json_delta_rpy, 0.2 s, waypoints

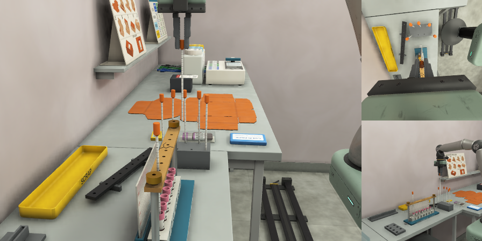R 536 -22 350, 0 0 -100, -100 0 0, 11. Camera 451 895 442, 9 -95 -30, -100 -9 0

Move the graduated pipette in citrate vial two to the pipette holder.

{"arm": {"position": {"x": -12.5, "y": -27.3, "z": -41.0}, "rotation": {"roll": -0.1, "pitch": -0.1, "yaw": 0.0}, "grip": 0.08}}
